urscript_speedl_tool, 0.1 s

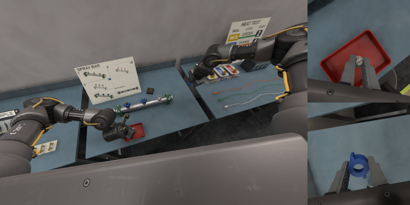R 271 552 531, 1 93 38, 37 35 -86, 35. L -140 666 222, 22 90 37, 86 0 -52, 14. Base. Head -8 57. Camera 735, 0 84 55, 100 0 0

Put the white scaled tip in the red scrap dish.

speedl(in_tool([0.000, 0.000, 0.000, 0.00, 0.00, 0.00]), a=5) # right
rq_move(196) # right
speedl(in_tool([-0.030, -0.009, 0.067, 0.00, 0.00, 0.00]), a=5) # left
rq_move(254) # left
set_base([0.000, 0.000, 0.00])
set_head([0.00, 0.00])
